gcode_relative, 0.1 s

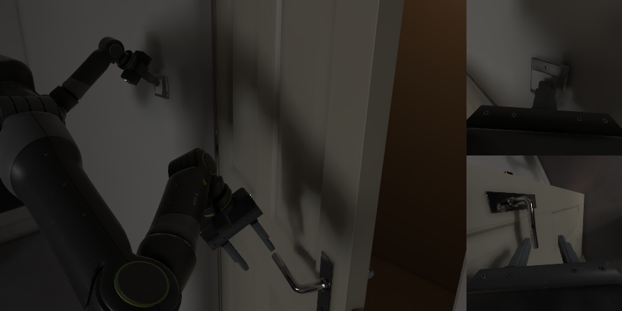R 381 -444 1058, 44 -30 -84, -77 36 -53, 50. L 722 399 1209, 76 0 -65, 65 0 76, 0. Camera -111 -918 1525, 63 68 -36, 73 -68 -1

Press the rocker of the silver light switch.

T1 G91 G1 X0.4 Y-0.2 Z-0.1
T2 G91 G1 X-5.1 Y-0.4 Z-0.2
